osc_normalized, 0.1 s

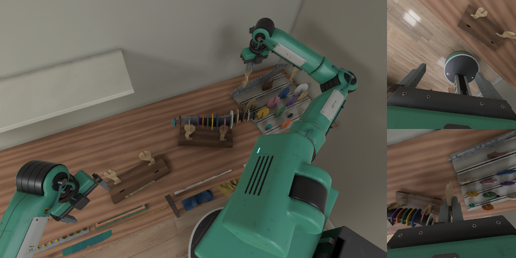R 411 -592 342, 11 -8 -99, -55 -83 0, 5. L 477 252 381, -1 0 -100, 0 -100 0, 110. Base. Camera 122 159 994, 37 -41 -83, -78 -62 -4

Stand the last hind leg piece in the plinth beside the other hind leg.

[0.069, 0.130, 0.008, 0.009, 0.024, 0.111, 1.00, 0.000, 0.000, 0.000, 0.000, 0.000, 0.000, -1.00, 0.000, 0.000, 0.000]
